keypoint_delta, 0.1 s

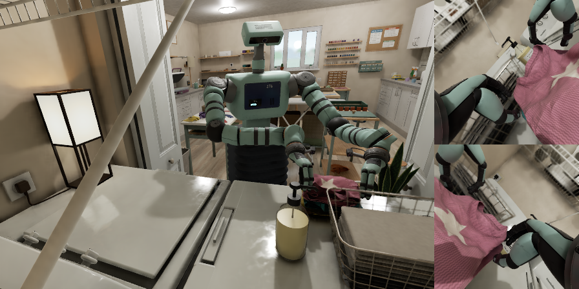R 259 377 581, -7 90 -43, -3 -44 -90, 30, tips 13 18 104, 18 61 105, 3 61 105. L 411 377 526, -24 90 -37, 55 44 71, 30, tips 13 -18 104, 18 -61 106, 4 -61 105. Base. Camera 470, -2 35 94, 100 6 0

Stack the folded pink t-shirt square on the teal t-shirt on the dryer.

R492497503502503506502500498t500500500i500501499m501501499 L507497498504503505499501498t500500500i500500499m499499500 B500500500
